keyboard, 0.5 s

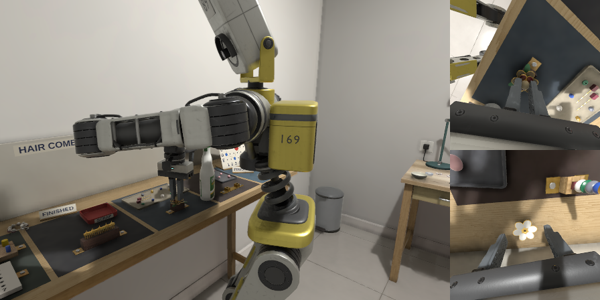R -194 383 1251, -7 100 5, -55 0 -83, 67. L -165 367 849, 0 100 1, -94 0 35, 14. Base. Camera 417, 0 24 97, 100 0 0

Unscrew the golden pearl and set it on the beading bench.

L> q60 x14
